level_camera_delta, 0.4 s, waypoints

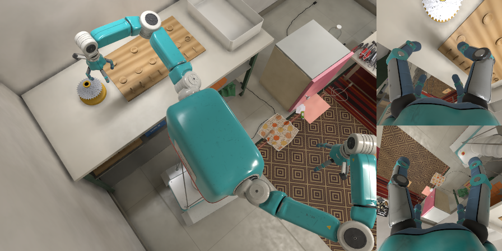R 552 1050 268, 0 100 0, -49 0 87, 126, tips 0 -73 123, 72 0 123, 0 72 123, -72 0 123. L -422 1070 700, -2 100 0, -58 -1 82, 89, tips 0 51 123, 51 0 123, 0 -52 123, -51 0 123. Base. Camera 1332, -1 93 37, 100 1 0

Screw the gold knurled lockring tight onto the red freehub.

done
